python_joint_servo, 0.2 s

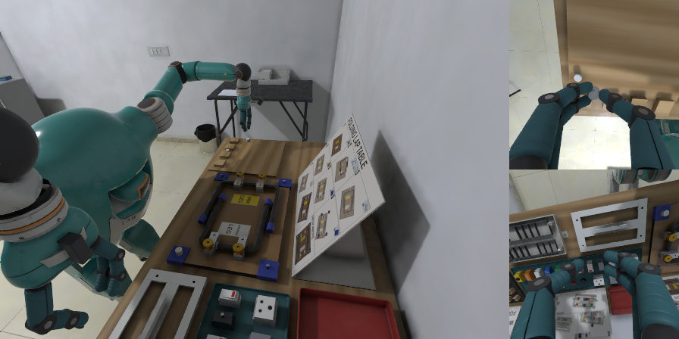R joints 124 101 -60 111 117 -112 -43, 409 -346 238, 1 0 -100, 1 100 0, 28, tips 0 -23 146, 12 22 146, -12 22 147. L joints 123 134 -92 115 -76 91 -77, 322 534 100, 0 0 -100, 10 -100 0, 9, tips 0 15 145, 12 -10 146, -12 -11 147. Torso joints 347. Base. Camera 682 -458 563, -26 79 -55, 96 29 -4
right.servo_j([2.160, 1.760, -1.046, 1.940, 2.042, -1.950, -0.754])
right.gripper.move(0.028)
right.move_thumb(0.000, -0.023, 0.146)
right.move_index(0.012, 0.022, 0.146)
right.move_middle(-0.012, 0.022, 0.147)
left.servo_j([2.149, 2.331, -1.602, 1.999, -1.329, 1.595, -1.350])
left.gripper.move(0.009)
left.move_thumb(0.000, 0.015, 0.145)
left.move_index(0.012, -0.010, 0.146)
left.move_middle(-0.012, -0.011, 0.147)
torso.move(0.347)
base.move(0.000, 0.000, 0.000)

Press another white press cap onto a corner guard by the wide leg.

left.servo_j([2.135, 2.200, -1.566, 2.018, -1.309, 1.577, -1.200])
left.gripper.move(0.000)
left.move_thumb(0.000, 0.010, 0.143)
left.move_index(0.012, -0.006, 0.145)
left.move_middle(-0.012, -0.006, 0.145)
